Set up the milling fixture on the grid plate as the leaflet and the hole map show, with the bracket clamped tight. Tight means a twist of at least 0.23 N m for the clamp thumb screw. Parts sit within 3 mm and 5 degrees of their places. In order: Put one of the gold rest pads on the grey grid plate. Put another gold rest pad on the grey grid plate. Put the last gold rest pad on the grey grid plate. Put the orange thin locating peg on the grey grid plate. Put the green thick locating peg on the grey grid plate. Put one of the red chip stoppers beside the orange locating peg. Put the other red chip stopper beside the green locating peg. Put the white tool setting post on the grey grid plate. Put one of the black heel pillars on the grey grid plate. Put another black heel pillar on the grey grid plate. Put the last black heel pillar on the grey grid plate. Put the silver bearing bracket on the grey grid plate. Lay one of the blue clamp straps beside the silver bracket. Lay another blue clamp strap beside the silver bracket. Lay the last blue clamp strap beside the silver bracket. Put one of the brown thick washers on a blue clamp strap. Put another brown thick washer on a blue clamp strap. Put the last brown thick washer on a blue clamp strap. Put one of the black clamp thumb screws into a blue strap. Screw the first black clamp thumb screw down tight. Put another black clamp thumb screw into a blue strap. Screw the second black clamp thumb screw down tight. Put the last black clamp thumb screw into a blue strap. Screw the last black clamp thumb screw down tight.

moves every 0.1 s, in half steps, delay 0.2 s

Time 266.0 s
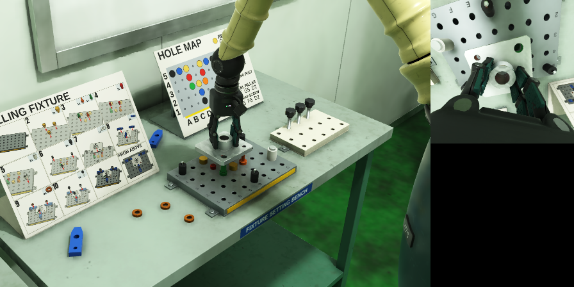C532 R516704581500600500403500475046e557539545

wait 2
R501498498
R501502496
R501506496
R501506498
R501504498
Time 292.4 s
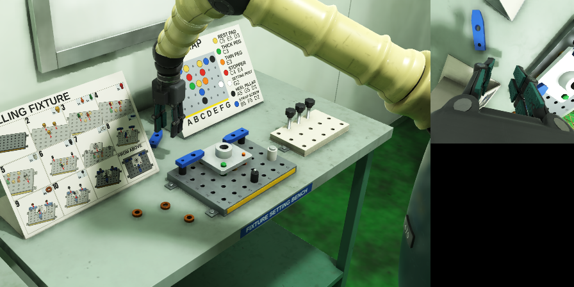C532 R473704601500600500591500458041e513578513

R467540558501476502500
R478552538501480502500
R490552517503488503500
R497546503503494503500
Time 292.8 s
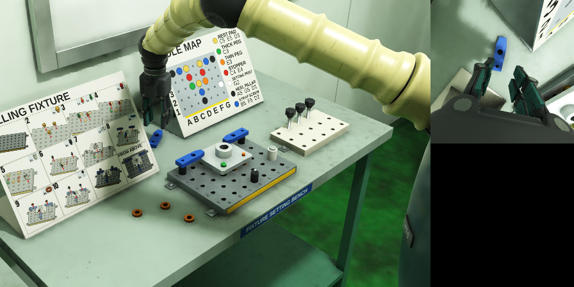C532 R465711616501600499597498475041e512591527

R498528494
R501512496
R501502498
hold
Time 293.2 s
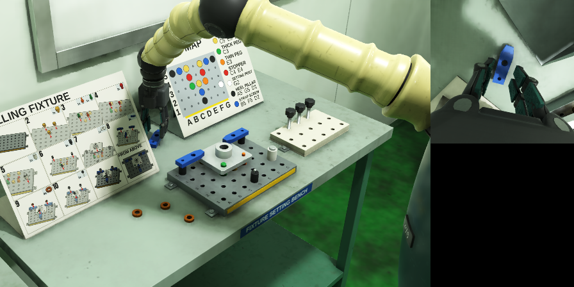C532 R464719617500600500598500479041e511595529

hold
hold
hold
R499498498
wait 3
R501522498
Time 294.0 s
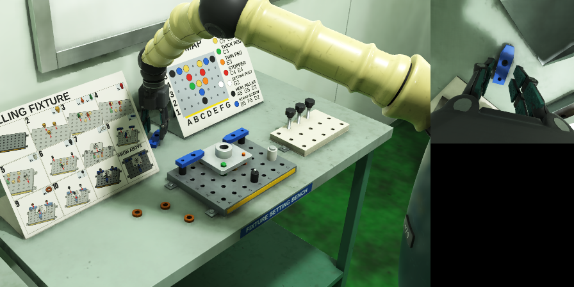C532 R464720617500600500598500479041e511595529

R501540498500500500460
R500532500
R498510501
hold
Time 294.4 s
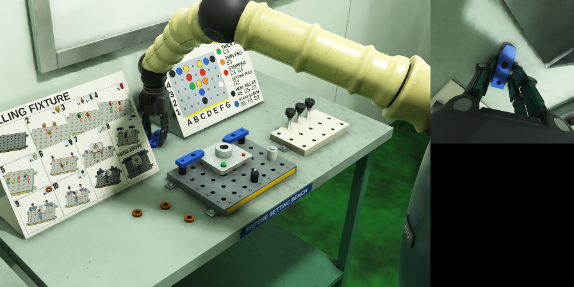C532 R464725617500600500598500479029e511598530

hold
hold
R502474499500494500500e502484491
R503444495500488500500e506462486
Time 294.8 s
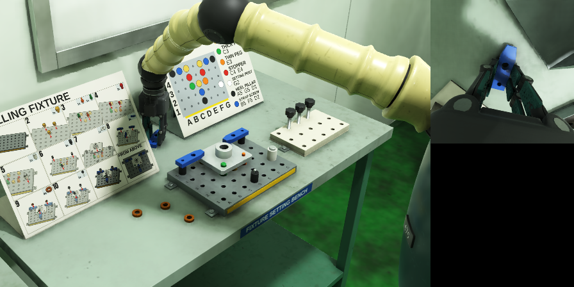C532 R464725617500600500598500479028e511598530

R510414485500480500500e514432477
R525404470500474500500e520414469
R540416453500472500500
R553438439499472498500
